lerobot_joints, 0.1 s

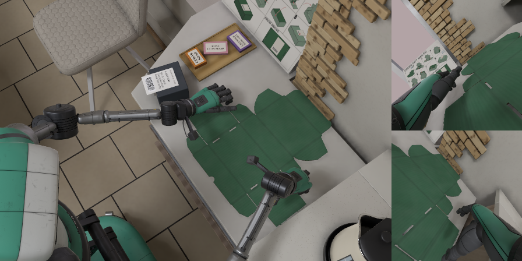R joints 66 24 -46 65 35 -72 17, 687 -198 795, -11 -13 -99, 98 13 -13, 96, tips 15 -12 123, 23 106 124, 6 106 125, -10 41 66, -21 39 60. L joints 45 30 -47 77 -2 -35 53, 701 173 737, 45 -2 -89, -89 6 -45, 0, tips 65 -96 80, 23 -81 105, 5 -84 111, -13 -78 106, -32 -68 91. Torso joints 197. Base. Camera 292 -386 2041, 20 37 -90, 82 -56 -5
{"right_j1.pos": 66.3, "right_j2.pos": 24.0, "right_j3.pos": -46.2, "right_j4.pos": 64.6, "right_j5.pos": 35.4, "right_j6.pos": -71.8, "right_j7.pos": 16.6, "right_grip.pos": 100, "right_thumb_x.pos": 15.1, "right_thumb_y.pos": -12.2, "right_thumb_z.pos": 123.0, "right_index_x.pos": 23.3, "right_index_y.pos": 105.6, "right_index_z.pos": 124.3, "right_middle_x.pos": 6.1, "right_middle_y.pos": 106.3, "right_middle_z.pos": 125.3, "right_ring_x.pos": -9.7, "right_ring_y.pos": 40.5, "right_ring_z.pos": 66.3, "right_little_x.pos": -21.1, "right_little_y.pos": 39.1, "right_little_z.pos": 60.0, "left_j1.pos": 45.3, "left_j2.pos": 29.6, "left_j3.pos": -46.6, "left_j4.pos": 77.4, "left_j5.pos": -2.4, "left_j6.pos": -34.6, "left_j7.pos": 53.3, "left_grip.pos": 0, "left_thumb_x.pos": 64.7, "left_thumb_y.pos": -95.9, "left_thumb_z.pos": 80.2, "left_index_x.pos": 23.4, "left_index_y.pos": -80.8, "left_index_z.pos": 105.3, "left_middle_x.pos": 4.8, "left_middle_y.pos": -84.1, "left_middle_z.pos": 111.0, "left_ring_x.pos": -13.4, "left_ring_y.pos": -78.2, "left_ring_z.pos": 105.9, "left_little_x.pos": -31.6, "left_little_y.pos": -68.3, "left_little_z.pos": 90.9, "t1.pos": 197.2, "forward.pos": 0.0, "left.pos": 0.0, "turn_left.pos": 0.0}

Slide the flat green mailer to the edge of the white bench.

{"right_j1.pos": 64.3, "right_j2.pos": 22.9, "right_j3.pos": -46.5, "right_j4.pos": 60.8, "right_j5.pos": 34.2, "right_j6.pos": -66.8, "right_j7.pos": 16.0, "right_grip.pos": 100, "right_thumb_x.pos": 14.9, "right_thumb_y.pos": -12.0, "right_thumb_z.pos": 123.1, "right_index_x.pos": 22.6, "right_index_y.pos": 105.6, "right_index_z.pos": 124.3, "right_middle_x.pos": 5.4, "right_middle_y.pos": 106.3, "right_middle_z.pos": 125.3, "right_ring_x.pos": -9.8, "right_ring_y.pos": 40.7, "right_ring_z.pos": 66.2, "right_little_x.pos": -20.5, "right_little_y.pos": 38.4, "right_little_z.pos": 60.5, "left_j1.pos": 43.2, "left_j2.pos": 27.3, "left_j3.pos": -45.1, "left_j4.pos": 73.8, "left_j5.pos": -7.8, "left_j6.pos": -30.8, "left_j7.pos": 55.9, "left_grip.pos": 0, "left_thumb_x.pos": 64.7, "left_thumb_y.pos": -95.9, "left_thumb_z.pos": 79.4, "left_index_x.pos": 23.6, "left_index_y.pos": -80.5, "left_index_z.pos": 105.7, "left_middle_x.pos": 4.8, "left_middle_y.pos": -84.4, "left_middle_z.pos": 111.2, "left_ring_x.pos": -13.6, "left_ring_y.pos": -78.6, "left_ring_z.pos": 106.4, "left_little_x.pos": -31.6, "left_little_y.pos": -68.2, "left_little_z.pos": 90.8, "t1.pos": 197.4, "forward.pos": 0.0, "left.pos": 0.0, "turn_left.pos": 0.0}
